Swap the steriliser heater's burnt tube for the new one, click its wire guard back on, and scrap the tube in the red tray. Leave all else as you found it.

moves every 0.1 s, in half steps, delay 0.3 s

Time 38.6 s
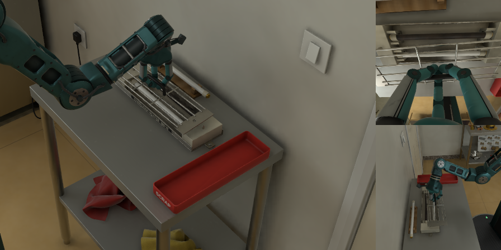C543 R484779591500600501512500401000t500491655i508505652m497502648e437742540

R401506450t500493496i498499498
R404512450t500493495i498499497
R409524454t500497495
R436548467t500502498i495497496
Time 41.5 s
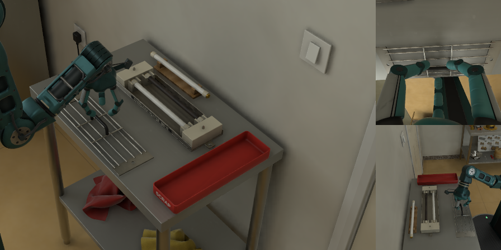C543 R454786575500600500510500400041t500471652i525514652m475515652e409754523

R592496550500496500500
R592496550
R595498551502498499500
R593498552502496499500
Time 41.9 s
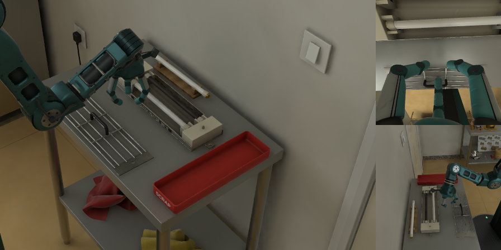C543 R470785585499600500512500401041t500471652i525514652m475515652e422750531

R589498550501496497500
R574496540
R556498531
R531498515502498499500
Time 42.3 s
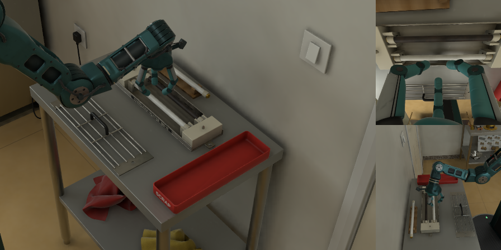C543 R490784595499600500514500401041t500471652i525514652m475515652e439740542

hold
hold
hold
hold
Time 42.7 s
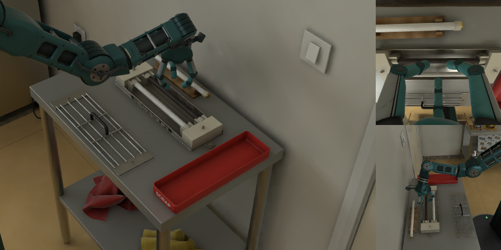C543 R502784602499600500516500401041t500471652i525514652m475515652e450728548

hold
R499526503
R499550503
R498562501
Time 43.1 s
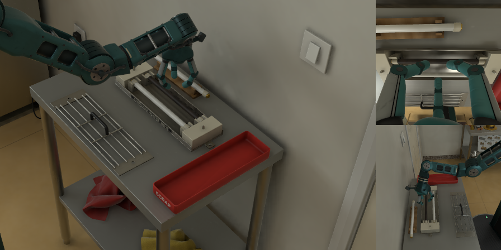C543 R502784602500600500516500401041t500471652i525514652m475515652e450729548

R500554500
R499544498
R499532498
R499516498
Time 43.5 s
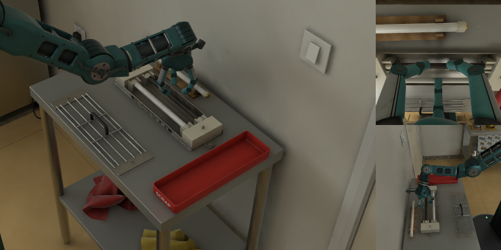C543 R502794602499600500516500401041t500471652i525514652m475515652e450728549

hold
R500500500
hold
Rt500509500i492495500m509495500
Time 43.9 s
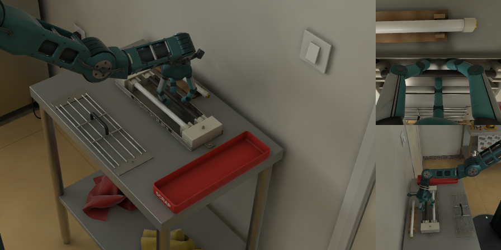C543 R502799602500600500516500401041t500471652i525514652m475515652e451727549

Rm508495502
Rt500508500i493496500m508495501
Rm508495501
Rm510494499
Rm509495500
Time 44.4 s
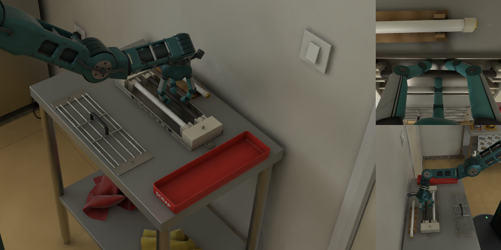C543 R502799602500600500516500401030t500477652i520512653m480512653e451727549

Rt500502500i499499500m510494499
Ri498499500m512493497
Rt500503500
Ri497498499
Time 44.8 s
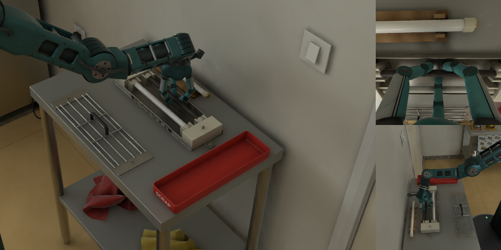C543 R501799602500600500516500401023t500479652i518510653m484509656e451727549

Rt500504499i496498498
hold
hold
R500484500
R500466500
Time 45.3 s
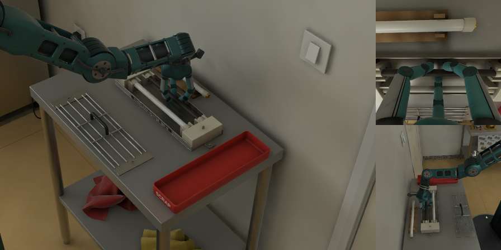C543 R501799602500600500516500401021t500480653i518510653m485509657e451727549

R501450502
R494444499
R469456485
R439476468
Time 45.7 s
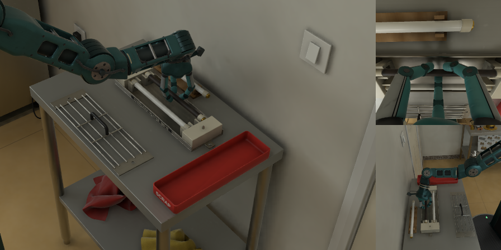C543 R502795602500600500516500401021t500480653i517510653m485509658e450729548

R415496457
R409504454500500500500
R406510454
R412510457
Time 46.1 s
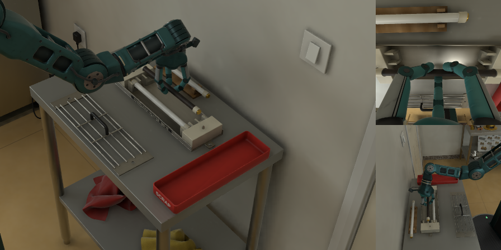C543 R496787599500600500516500401021t500480653i517510653m485509658e444735545

R427508464
R445506471
R471504485
R490502495
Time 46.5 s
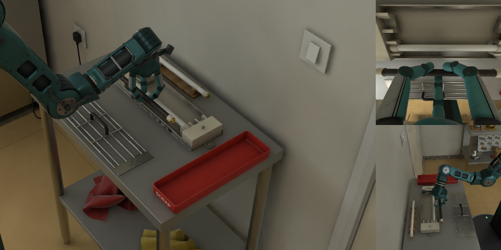C543 R475788588501600501516501401021t500480653i517510653m485509658e424749533

hold
hold
hold
hold
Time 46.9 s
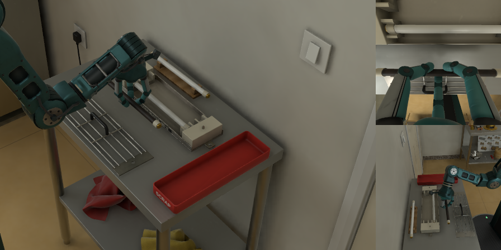C543 R470789586500600500516500401021t500480653i517510653m485509658e421751531

R500518500
R500538500
R498550501
R498548501
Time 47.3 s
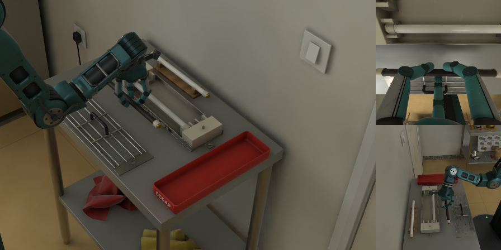C543 R470789586500600500516500401021t500480653i517510653m485509658e421751531

R500542500
R499530498
R499514498
R500504500
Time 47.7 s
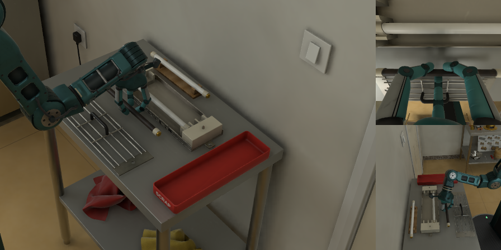C543 R470799586500600500516500401021t500480653i517510653m485509658e420751530

Rt500500499i499500500
Rt500500498
Rm509495497
R500502500t500501500i499500500m503498499
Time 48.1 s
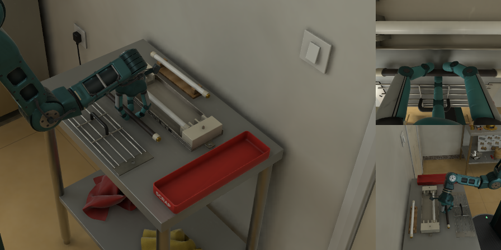C543 R470802586500600500516500401021t500480653i517510653m485509658e419751530

R500504500t500500501m499500500
R500506500t500499502i501500500m499501500
R500508500498500501500t500498501i502501500m498501500
Rt500497500i503502499m497502499
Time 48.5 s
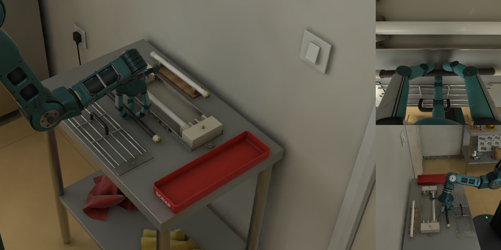C543 R470802586500600500516500401022t500479652i518510653m485509658e419751530

R499506498t500494499i506503499m495503498
R499492498t500489499i511506499m488507496
R500470500t500490499i511506500m485509495
R502440503t500496500i505503500m491505497
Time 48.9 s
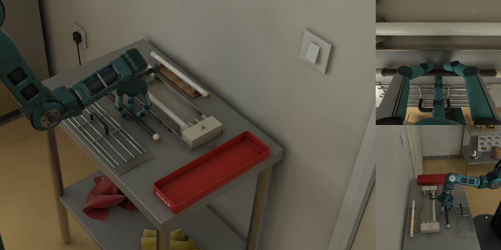C543 R470802586500600500516500401026t500477653i520511653m484509656e420751530

R505424508502500496500t500502500i499500500m498501499
R523434533508500490500t500504500i496498500m503498501
R541456559514500484500i496498500
R554478577517498479500
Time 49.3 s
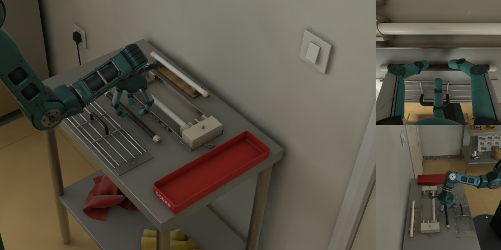C543 R470796586500600500516500401049t500467652i529517652m472516652e420751530

R559492583519498478500
R561498587520498475500
R560498585521498474500
R560498585521498474500
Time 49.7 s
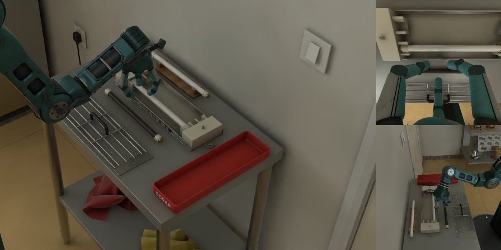C543 R479786599512599510517508402041t500471652i525515652m475514653e426747537

R558498582521498477500
R549500568517500479500
R538500552515500483500
R520500527
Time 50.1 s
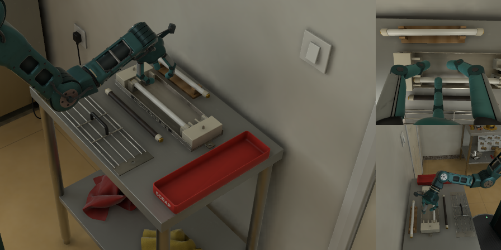C543 R490786614526594522520517403041t500471652i525514652m475514653e430744542

R508498509
hold
hold
hold
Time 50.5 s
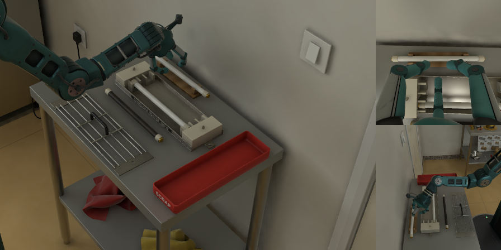C543 R499785626536588530522524405041t500471652i525514652m475514653e433740547

R511522510501500497500t500502500i498499500m502499500
R523544521t500503499i497498499m504497498
R528554525t500508497i490494496m511494495
R526550521500498500500t500501500i499499500m502499499
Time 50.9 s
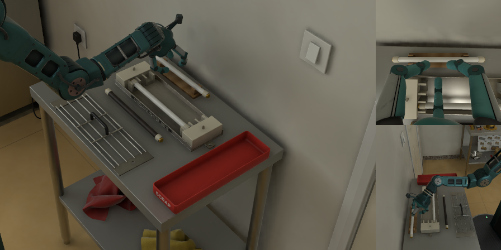C543 R499786627537588531522524406040t500472652i525514652m476514653e434740547

R520540516t500505499i494497498m506496498
R513528508t500497502i504502503m495503503
R505514504i503502502
hold
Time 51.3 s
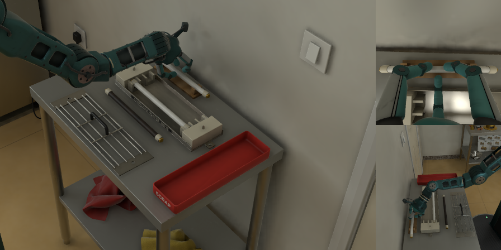C543 R504796631537588531523524406028t500476651i519511650m482510650e439735552

hold
hold
Rt500506500i495497500m509495500
Rm508495501
Rm508495501
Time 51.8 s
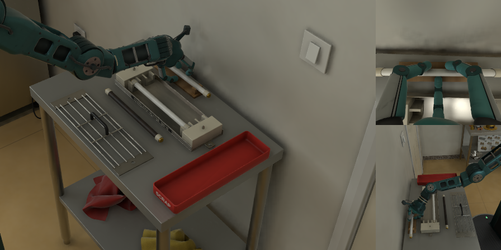C543 R505799632537588531523524406035t500474653i522513653m478513652e442730555

Rt500504500m508495501
Rt500505499i497498499m508495500
R500502500t500506499i496498499m508495500
Rt500506498i495497498m512493497
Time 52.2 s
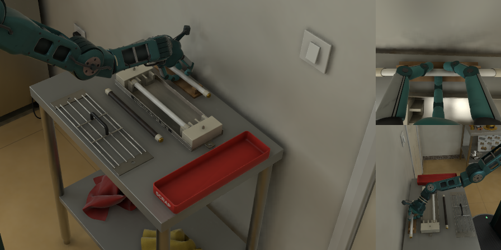C543 R505799632537588531523524406024t500479653i519511653m483510654e442730555

Rt500506497i494496498
Rt500506496i493496497
Ri493496497
hold
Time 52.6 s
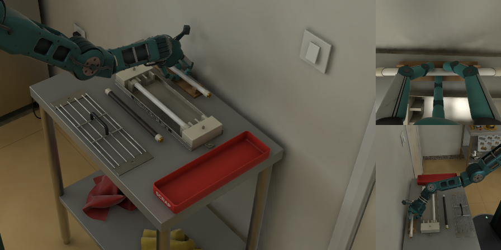C543 R505798632537588531523524406022t500480653i518510653m485509657e442731555

hold
R501482502
R502460499
R501440487496502505500
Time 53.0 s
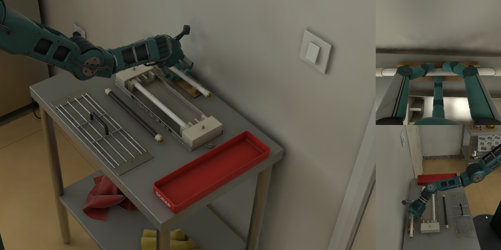C543 R505798632537588531523524406021t500481652i517510652m485509658e442731555

R497438466490502514500t500497502i502501500
R494458435480502525500t500495504i503501501
R492490410471502533500t500494505i503502501
R493508400467502538500
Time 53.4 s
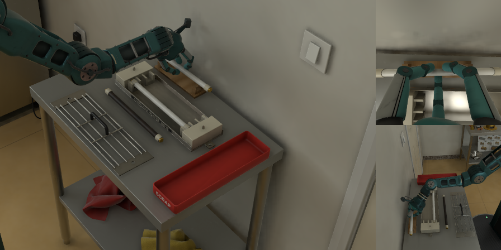C543 R505790630535589529522522405020t500482651i516509652m484509658e440733553

R493508404469502537500t500499500
R493506423475502531500t500503497i499499500
R494504447484502523500
R496500472492500513500
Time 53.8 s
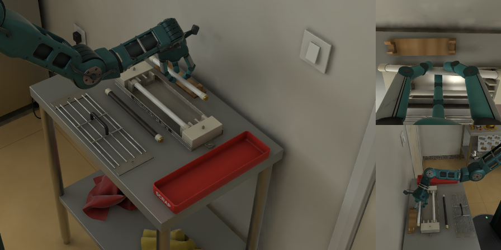C543 R503788609511599509517507402025t500476656i519511653m485508658e446732548

R498500489496500505500
hold
R501500502
hold
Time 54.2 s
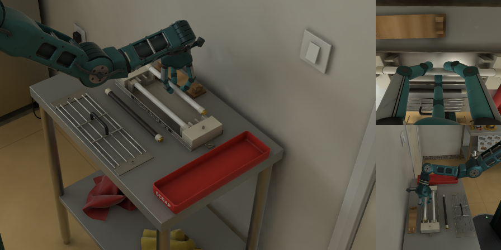C543 R501789601500600501516501401024t500477654i519511653m485508658e449730547

hold
hold
R502504496496500498500
R505508492495502496500
R503516493494502494500
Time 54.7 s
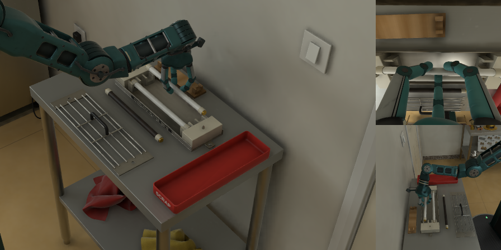C543 R502789602500600500516500401024t500477654i519511653m485508658e449729548

R500522496494500494500
R497520502495498496500
R494512506496500498500
R494506509499500498500
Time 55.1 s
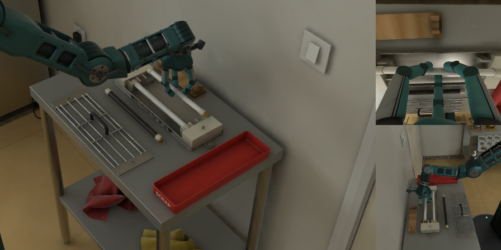C543 R502792600504600496515496401024t500477654i519511653m485508658e448730548

R493508507503500501500
R496512505505500504500
R500514500509500506500
R503514498510500508500
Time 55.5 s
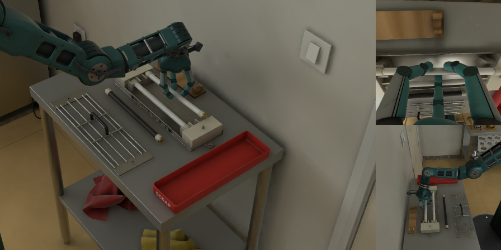C543 R501794602504600496516495401024t500478653i519511653m485508658e448730549

R504514495509502506500
R506510494505502504500
R504508495504500502500
hold
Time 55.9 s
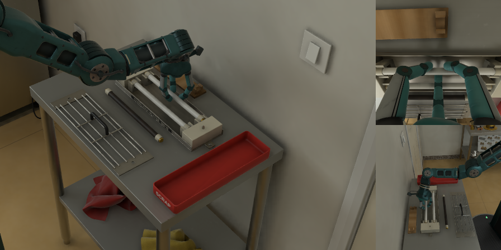C543 R501797602499600501515501401024t500478653i519511653m485509658e450729548

hold
hold
Rm508495496
Rt500501500m503498499
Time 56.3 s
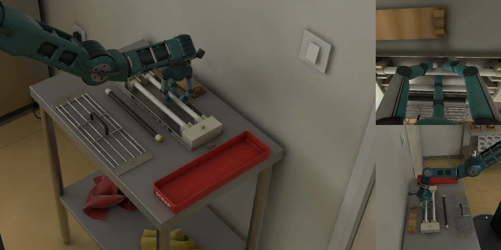C543 R501798601498600503516503401024t500478653i518511653m485509658e450729547

Rt500499500i501500500m499500500
Rt500498500i502501500
Rt500497500m499501499
Rt500497500i503502500m498501499
Rt500495500i506503500m496502498
Rt500491499i511506499m491505496
Rt500494499i508505499m490506496
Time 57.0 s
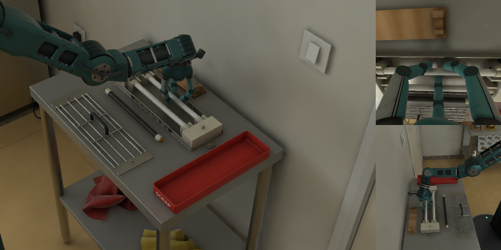C543 R502798601499600503515503401027t500476653i519511653m483510658e450729547

Rt500498499i503502500m493504497
R500496500t500503500i498499500m497502499
R501476502m500500499
R498450501i497498500
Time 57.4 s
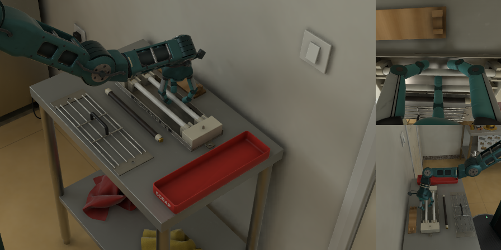C543 R502798601499600503515503401045t500468653i528516652m476514654e450729547

R486428493
R465422482
R434446464497500499500
R409476452
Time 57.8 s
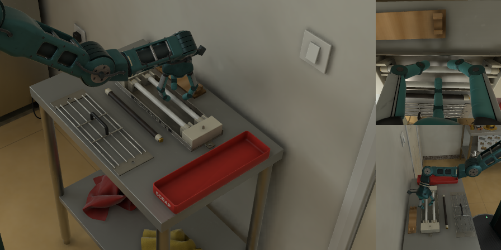C543 R502791601499600503515503401042t500471653i526515652m475515652e448731546

R394496442
R394498442497500502500
R394498442496500500500
R394498442
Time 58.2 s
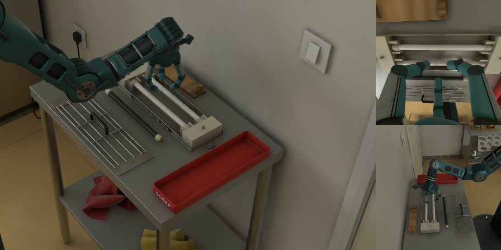C543 R487782593500600503515503401041t500471653i525514653m475515652e435743538

R394498442
R396498443497502502500
R412500452
R432500465498500501500
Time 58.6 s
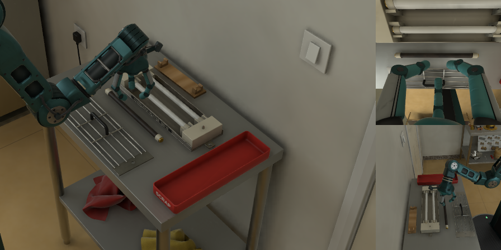C543 R469781583501600501515501401041t500471653i525514653m475515652e421751530

R464500481
R487500492
R500502500498500501500
hold
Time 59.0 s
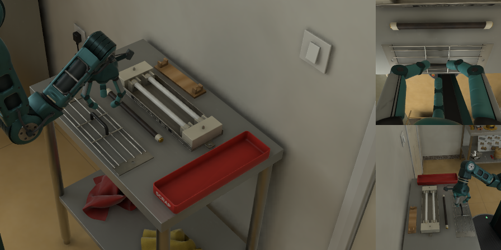C543 R449780572501600501515500401041t500471653i525514653m475515652e405755520

R500500500
hold
hold
hold
